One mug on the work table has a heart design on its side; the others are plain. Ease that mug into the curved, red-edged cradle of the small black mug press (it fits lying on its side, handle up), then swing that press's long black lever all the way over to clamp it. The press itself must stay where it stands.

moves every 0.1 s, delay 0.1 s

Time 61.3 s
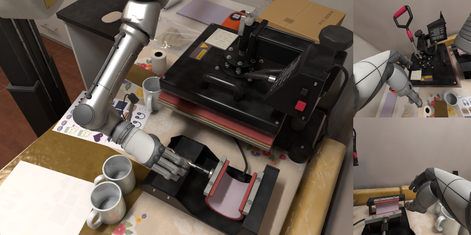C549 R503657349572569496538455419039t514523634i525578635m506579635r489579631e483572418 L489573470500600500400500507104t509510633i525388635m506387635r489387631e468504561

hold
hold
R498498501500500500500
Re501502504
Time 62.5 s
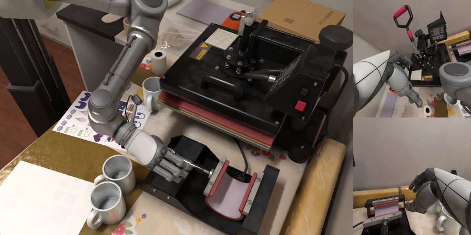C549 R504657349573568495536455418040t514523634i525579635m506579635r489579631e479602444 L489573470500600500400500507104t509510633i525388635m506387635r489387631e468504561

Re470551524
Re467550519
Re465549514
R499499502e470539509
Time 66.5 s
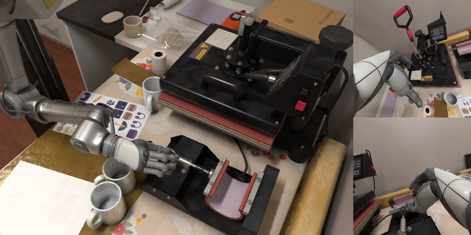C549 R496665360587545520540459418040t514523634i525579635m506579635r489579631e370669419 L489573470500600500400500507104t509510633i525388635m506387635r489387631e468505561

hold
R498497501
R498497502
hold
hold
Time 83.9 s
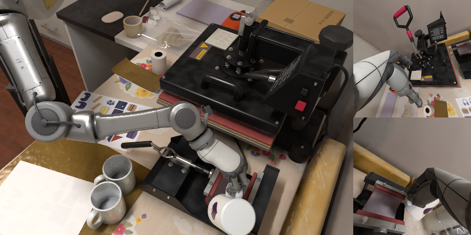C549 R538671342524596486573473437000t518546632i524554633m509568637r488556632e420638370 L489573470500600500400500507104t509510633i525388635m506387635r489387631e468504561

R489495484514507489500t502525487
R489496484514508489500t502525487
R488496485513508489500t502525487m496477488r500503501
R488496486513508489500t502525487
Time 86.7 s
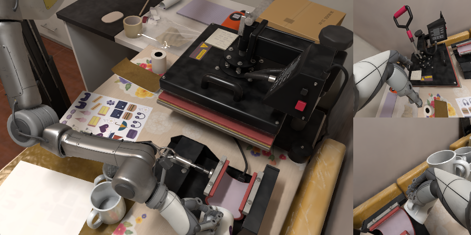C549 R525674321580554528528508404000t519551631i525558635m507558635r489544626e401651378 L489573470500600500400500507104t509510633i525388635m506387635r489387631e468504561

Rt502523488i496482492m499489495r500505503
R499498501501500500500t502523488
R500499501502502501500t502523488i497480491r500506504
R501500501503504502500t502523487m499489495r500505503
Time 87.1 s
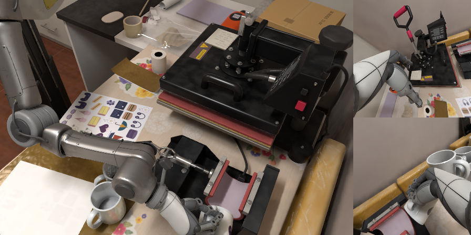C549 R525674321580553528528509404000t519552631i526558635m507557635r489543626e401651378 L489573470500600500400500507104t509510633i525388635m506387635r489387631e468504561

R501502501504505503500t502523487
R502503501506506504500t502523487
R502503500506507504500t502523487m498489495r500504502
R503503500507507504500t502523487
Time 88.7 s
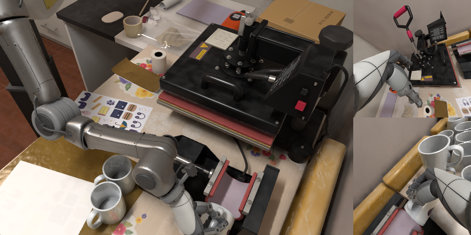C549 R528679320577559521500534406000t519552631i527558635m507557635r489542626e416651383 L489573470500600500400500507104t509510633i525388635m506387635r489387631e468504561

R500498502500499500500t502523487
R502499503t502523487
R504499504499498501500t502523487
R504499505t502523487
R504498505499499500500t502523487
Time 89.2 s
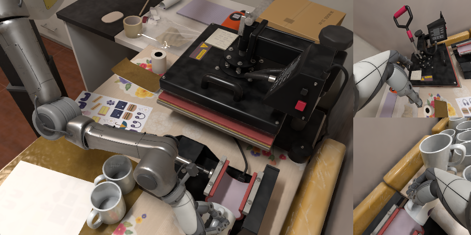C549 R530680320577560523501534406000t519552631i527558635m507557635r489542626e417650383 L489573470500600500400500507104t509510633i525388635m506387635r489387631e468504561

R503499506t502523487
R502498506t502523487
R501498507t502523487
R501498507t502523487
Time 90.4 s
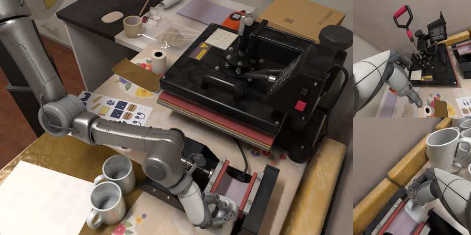C549 R534680326577560523502534406000t519552631i527558635m507557635r489542626e419651386 L489573470500600500400500507104t509510633i525388635m506387635r489387631e468504561

Rt502523487
Rt502523487
R500497505t502523487
R502497509499500500500t502523487
R504497511t502523487
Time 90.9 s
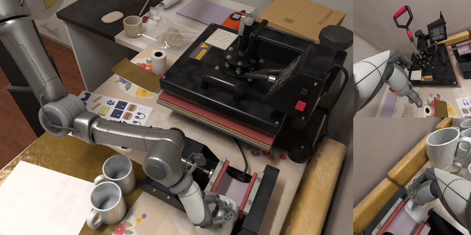C549 R534680327577560523502534406000t519552631i527558635m507557635r489542626e419651387 L489573470500600500400500507104t509510633i525388635m506387635r489387631e468504561

R504497511498499500500t502523487
R504497512498499499500t502523487
R503498512498500499500t502523487
R504498513t502523487
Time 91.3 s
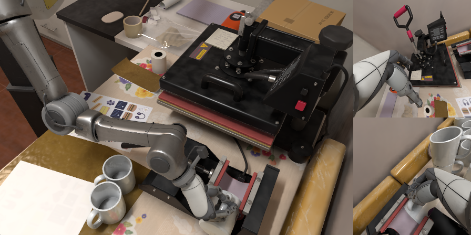C549 R536680331577560522503531405000t519552631i527558635m507557635r489542626e420652389 L489573470500600500400500507104t509510633i525388635m506387635r489387631e468504561

R505497514499500499500t502523487
R506498516499500499500t502523487
R506498517t502523487
R506498516499500499500t502523487
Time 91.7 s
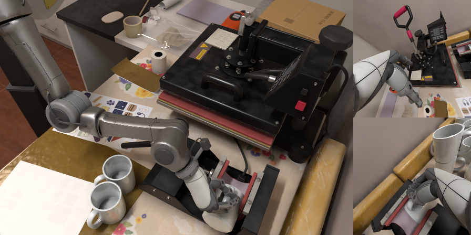C549 R539680337577560521503530405000t519552631i527558635m507557635r489542626e421654393 L489573470500600500400500507104t509510633i525388635m506387635r489387631e468504561

R506498516t502523487e505501507
R506498516499500499500t502523487e505501506
R506497517t502523487
R506498517t502523487
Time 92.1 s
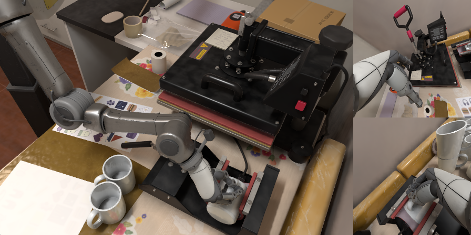C549 R542680343578559520503529404000t519552631i527558635m507557635r489542626e423655396 L489573470500600500400500507104t509510633i525388635m506387635r489387631e468504561

R506498516499500499500t502523487
R506498513t502523487
R505499511t502523487
R504500508t502523487
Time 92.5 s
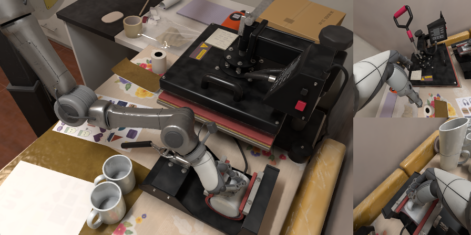C549 R546680349579559519503528404000t519552631i527558635m507557635r489542626e425656401 L489573470500600500400500507104t509510633i525388635m506387635r489387631e468504561

R502501506t502523487
Rt502523487
Rt502523487
Rt502523487
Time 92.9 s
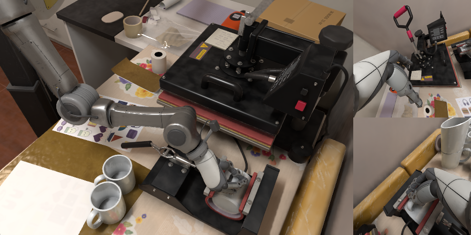C549 R546681350579559520503528404000t519552631i527558635m507557635r489542626e426656402 L489573470500600500400500507104t509510633i525388635m506387635r489387631e468504561

Rt502523487
R499498501t499498501i497498498m500506500
Rt496479504i499507501m500507500
Ri498507500m499507499
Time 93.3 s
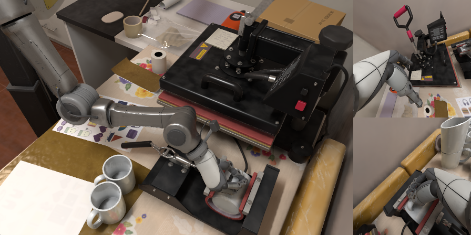C549 R546681350579559520503528404000t519550632i525559635m507560635r489543627e426656402 L489573470500600500400500507104t509510633i525388635m506387635r489387631e468504561

Rt497480502i498507500m498507499
Rt496478501i499507500m498507499
Rt497482500i500507500m498507499
Rt499493499i500508500m500507499
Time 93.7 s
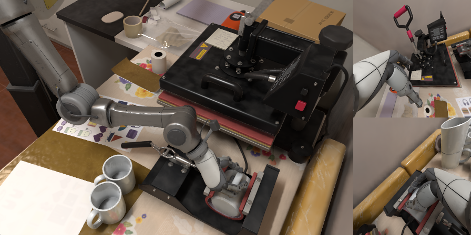C549 R546680350579559520503528404034t513520635i524569635m505570634r489546628e426656402 L489573470500600500400500507104t509510633i525388635m506387635r489387631e468504561

Rt500502499i500509500m501509500
Ri501510500m504511501
Ri501511500m502513502
Rt500502500m501510502
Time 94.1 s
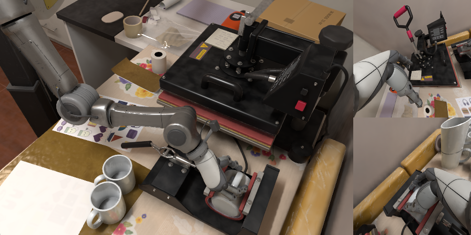C549 R546680350579559520503528404042t514521634i524579635m507580634r489547629e426656402 L489573470500600500400500507104t509510633i525388635m506387635r489387631e468504561

hold
hold
R496498501
R494496501
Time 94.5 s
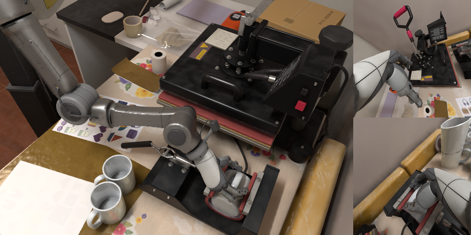C549 R546680350579559520503528404048t514523634i525585635m507588636r489547629e426656402 L489573470500600500400500507104t509510633i525388635m506387635r489387631e468504561

R492492500m499501499
R493488499
R492483498
R491480498m500501500
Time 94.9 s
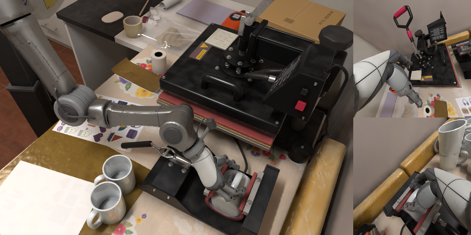C549 R544678349579559520503528404048t514523634i525585635m506589635r489547629e424657401 L489573470500600500400500507104t509510633i525388635m506387635r489387631e468504561

R491480499
R492483500
R495489501
hold
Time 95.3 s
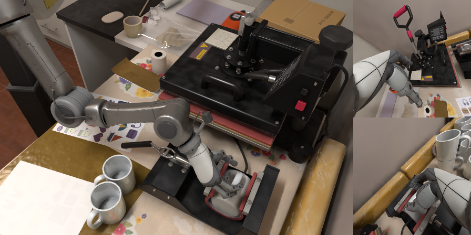C549 R541670349579559519503528404048t514523634i525585635m506590635r489547629e422657400 L489573470500600500400500507104t509510633i525388635m506387635r489387631e468504561

R499498501
R499498501
R498498502t500502500i500499500m500498500r499514503
R491497505499501501500t501505500i500495500m500495500r499527503e496502500
R482496510498503503500i500492500m500492500e490506504
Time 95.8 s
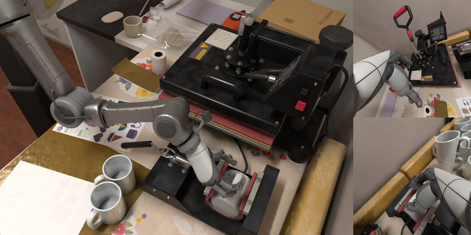C549 R540670349578559519502528404045t514525634i525584635m506588635r489560631e421657400 L490573470500600500400500507104t509510633i525388635m506387635r489387631e468504561

R470495517498505504500i500490500m500490500e484511512
R460494523497507505500i500496500m500489500e479514519
R452492527497509507500i500496500m500495500e476515522
R448493529496510508500t500499500i500501500e476515524
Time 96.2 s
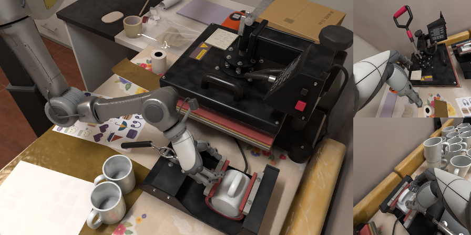C549 R527668356576564511493524403032t515528634i525576635m506576635r488574632e415661404 L489573470500600500400500507104t509510633i525388635m506387635r489387631e468504561

R447495530496510508500t500504500i500497500e472513516
R448498530496509508500t500500501i500499500m500498500e470510509
R448501530497509508500t500502500m500498500e467507503
R448506531497509507500t500498500m500498500e466506504
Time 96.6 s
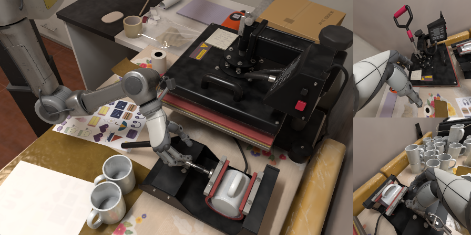C549 R506667367569572497478517404030t515529634i525574635m506575635r488574632e403667411 L489573470500600500400500507104t509510633i525388635m506387635r489387631e468505561

R449512532497508507500m500499500e466506510
R451516532497508507500e465504506
R453519532497508507500e466503509
R453522532497507506500e466503517
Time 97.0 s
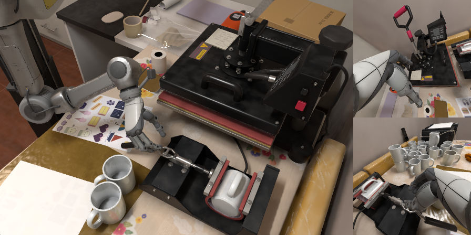C549 R486672379561578485465510407030t515528634i525574635m506574635r488574632e388669414 L489573470500600500400500507104t509510633i525388635m506387635r489387631e468505561

R454524532498507506500e466503526
R454524532498507506500e466501527
R455524532498507506500e467499527
R457526530497507506500e469498526
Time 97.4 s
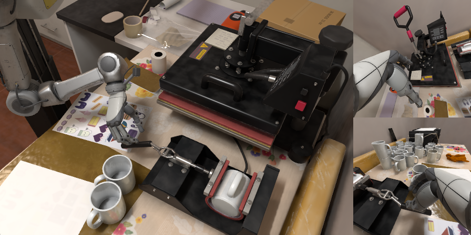C549 R467682392553582477455504411030t515527634i525574635m506574635r488574632e373670423 L489573470500600500400500507104t509510633i525388635m506387635r489387631e468504561

R471529520498506506500e480498519
R486532510498505504500e492499511
R501531500499503503500
R508527495
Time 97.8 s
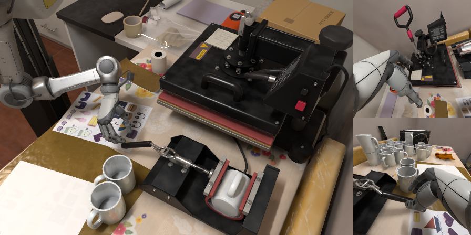C549 R457694399545584470448498415030t515527634i525574635m506574635r488574632e363669431 L489573471500600500400500507104t509510633i525388635m506387635r489387631e468505561

R510521493500501501500
R507516495
R503508497
R501503500
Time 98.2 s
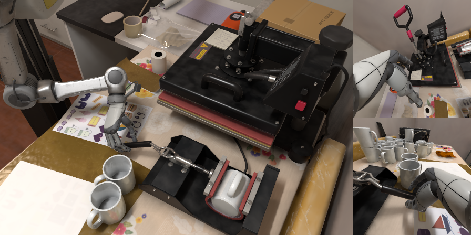C549 R461703396544585469447497416030t515527634i525574635m506574635r488575632e367670431 L489573470500600500400500507104t509510633i525388635m506387635r489387631e468505561

Rr501499499
Rr501499499
L499500501
Rr500498499
R499500500r500497499
R500500500
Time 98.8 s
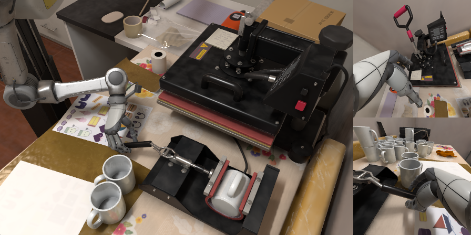C549 R461703396544585469447497415030t515527634i525574635m506574635r489576631e367670431 L489573470500600500400500507104t509510633i525388635m506387635r489387631e468505561

Rr500497500
hold
hold
Rt500503500i500497500m500497500r500501500
Rt501505500i500496500m500495500
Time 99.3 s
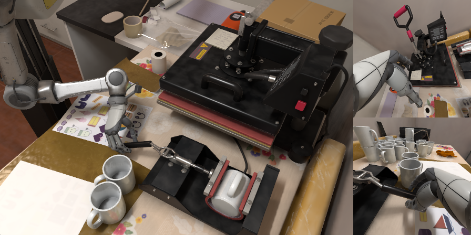C549 R461703396544585469447497415030t515528634i525574635m506574635r489575631e367670431 L489573470500600500400500507104t509510633i525388635m506387635r489387631e468505561

Ri500496500m500495500
Rt501504500i500496500m500495500
Rt501503500i500496500m500500499
Rt501503500i500496500m500500499
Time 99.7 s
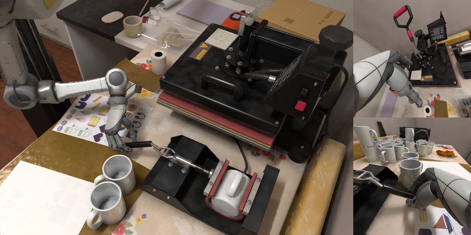C549 R461703396544585469447497415020t516533634i525569635m506570636r489576631e367670431 L489573470500600500400500507104t509510633i525388635m506387635r489387631e468505561

Rt500499500i500496500
Ri500495500
Rt500505499i500498499m500498500
Rt501514496i499494497m500496499r500498500
Rt502522493i498490496m500494498r500497499
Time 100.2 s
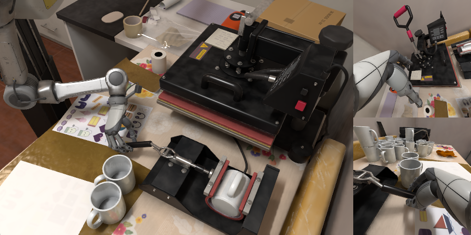C549 R461703396544585469447497416019t516533634i525565636m506571635r489576631e367670431 L489573470500600500400500507104t509510633i525388635m506387635r489387631e468505561

R498498501t502521493i498488496m500494498
R496491502t502520493m500493497r500497499
R494481503500500499500t501520493e498499499
R493469504500500498500t501520493e498499498
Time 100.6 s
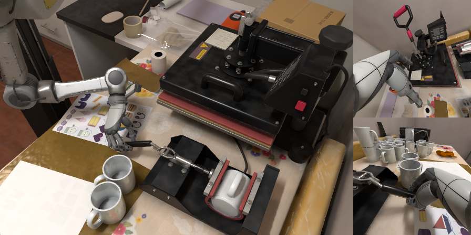C549 R461702396544585469447497415015t516536634i525565635m507569635r489575631e367670431 L490573470500600500400500507104t509510633i525388635m506387635r489387631e468505561

R494459503500499497500t501520493e501500498
R498453500499499497500t501520493m499495499e507502498
R503451498499499497500t501519493i498487495m499497499e515502496
R509453495499499497500t501519493r500499500e524502494
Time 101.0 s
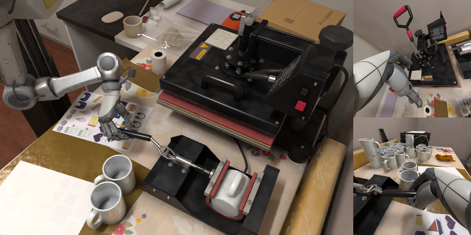C549 R460685397547583470448499415013t516537633i525566635m506566634r489573630e366670430 L489573471500600500400500507104t509510633i525388635m506387635r489387631e468505561

R513455492499499497500t501519493i498485495m500499500e531503492
R518457489499500497500t500518494i499485495m500498500e537502490
R522460487499500497500t500518494e541501487
R526464484499499496500t500518494r500499500e543498486
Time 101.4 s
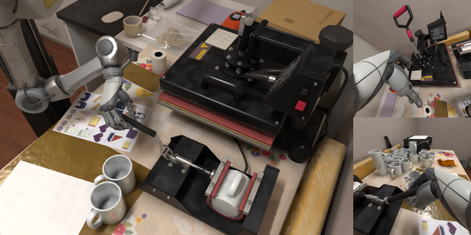C549 R467668393550581470449500414011t517538633i525566636m506564633r489572630e378671427 L489573470500600500400500507104t509510633i525388635m506387635r489387631e468505561

R530468483499499496500t500518494e543497485
R533472481498499496500t500518494i497484494m500499500e543494484
R536477480498499497500t500518494e541493484
R537483479498499497500t500518494i497483494r500499500e537492484
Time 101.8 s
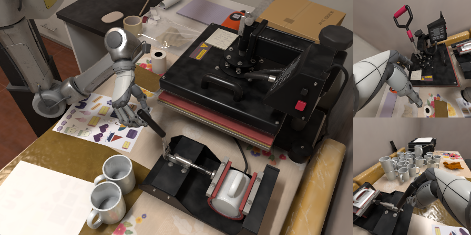C549 R480656386554579471451501413010t517538633i525567636m506563633r489571630e395670421 L490573470500600500400500507104t509510633i525388635m506387635r489387631e468504561

R539488478499499496500t500518494i498483494e533491485
R540494478498499496500t500518494e529491487
R539498478498499496500t500518494e525491488
R535503480498499496500t500518493i498482493m500499499e520492489
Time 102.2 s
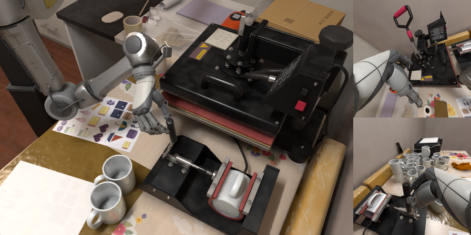C549 R496654376557577471452502412010t517539634i524567636m506562633r489570630e408666415 L489573470500600500400500507104t509510633i525388635m506387635r489387631e468504561

R531506483499499496500t500519493e515493491
R526512488499499497500t500511496i499490497m500499500e511495494
R523515490t499502500i500496499m500501501r500501501
R519515492499499498500t498496502i500498500m501503502
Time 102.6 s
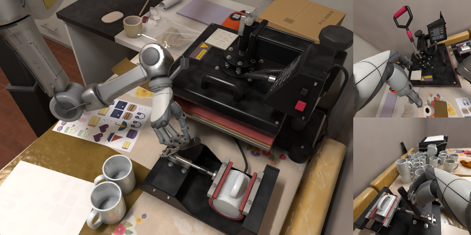C549 R509657369560574470453503412000t519550630i524560634m506561633r489570630e415663411 L489573470500600500400500507104t509510633i525388635m506387635r489387631e468504561

R514513494500499498500t498491504i501504501m501502502r500499501
R510510496t499495503i501504501m500499502r500496500
R507509496500499499500t500498502m500497501r500495500
R504505498t500503500m500496500r500495500
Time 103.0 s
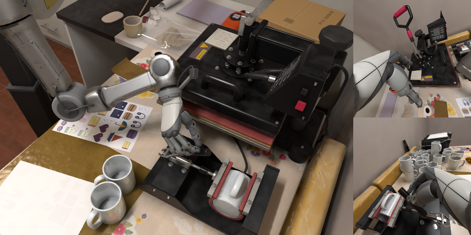C549 R515662366562573470453503412004t517542634i524562635m506563635r489568631e417663410 L489573470500600500400500507104t509510633i525388635m506387635r489387631e468505561

R499498501500500500500t501503500m500495500r500495500
R499498502m500495500r500495500
Rm500495500r500495500
Rt501507498i499495499m500498499r500493500
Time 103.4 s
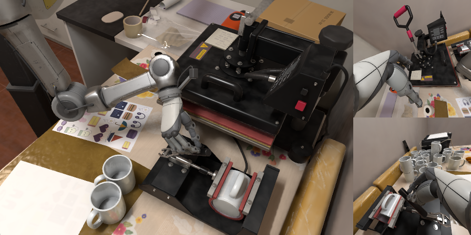C549 R515662365562573470453503412000t518545634i525564635m506557635r489562631e417662410 L490573470500600500400500507104t509510633i525388635m506387635r489387631e468505561

Rt501516494i498490497m500497498r500494500
Rt502517493i498490497r500497500
Rt499501498i500502499m500507500r499509501
Rt496478502i501518501m500523502r499524502
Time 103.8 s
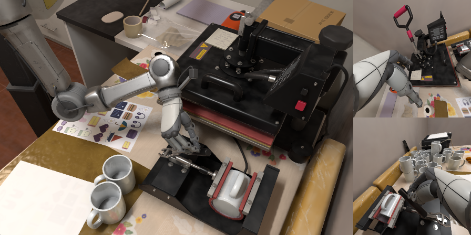C549 R515662366562573470454504412000t519551633i524561635m507557635r489556631e417663410 L489573470500600500400500507104t509510633i525388635m506387635r489387631e468505561

R499499501t494463502i501525501m500528502r500527500
Rt494466501i500524501m500526500r500525499
Rt497478500i500515500
Rt499491499m500507499
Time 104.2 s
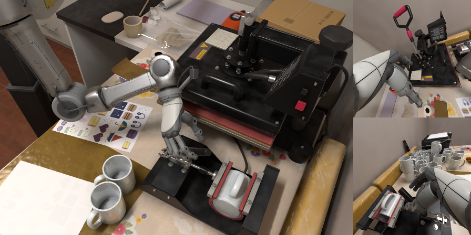C549 R515662366562573470454504412054t513516634i525586636m507587636r489587632e417663410 L489573470500600500400500507104t509510633i525388635m506387635r489387631e468505561

hold
hold
hold
hold
hold
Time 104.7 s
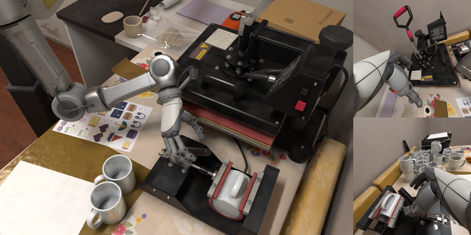C549 R515662366562573470454504412064t512511634i525591636m507591635r488591632e417663410 L489573470500600500400500507104t509510633i525388635m506387635r489387631e468505561

R498497501
R496493502
R493487503
R489481503
R484478503
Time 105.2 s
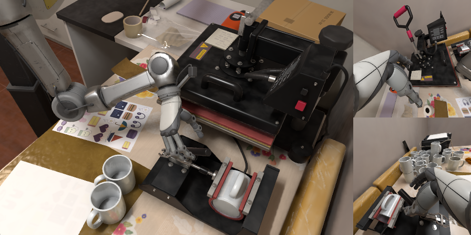C549 R513660366562573470454504412064t512511634i525591636m507591635r488591632e417663411 L489573470500600500400500507104t509510633i525388635m506387635r489387631e468505561

R477478503e494501496
R471479503e490503498
R469481502e490505509
R471484501e492506514
